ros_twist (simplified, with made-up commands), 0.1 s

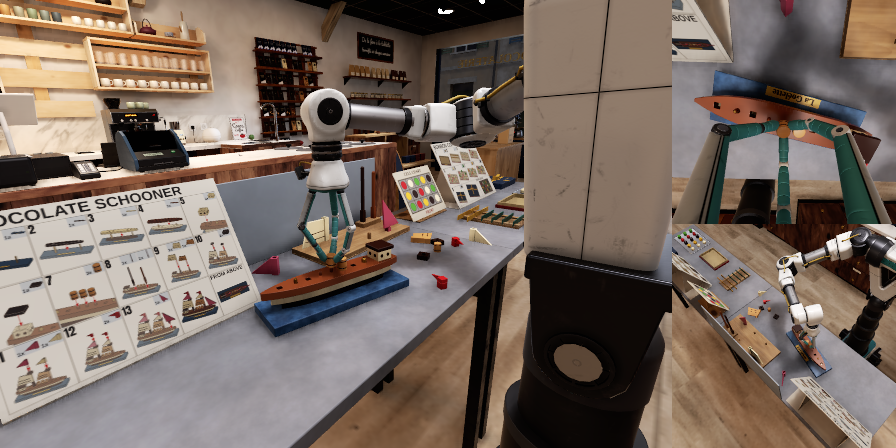R 456 -118 108, 0 0 -100, -48 -88 0, 16, tips 0 -14 199, 11 7 199, -13 7 199. Base. Camera -15 354 386, 66 -69 -30, -73 -68 -3

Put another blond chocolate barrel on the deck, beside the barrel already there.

twist: {linear: {x: 0.001, y: -0.001, z: -0.013}, angular: {x: 0.00, y: 0.00, z: 0.00}}
gripper: {position: 0.001}
thumb: {thumb_x: 0.000, thumb_y: 0.000, thumb_z: 0.000}
index: {index_x: 0.000, index_y: 0.000, index_z: 0.000}
middle: {middle_x: 0.000, middle_y: 0.000, middle_z: 0.000}
cmd_vel: {linear: {x: 0.000, y: 0.000}, angular: {z: 0.00}}
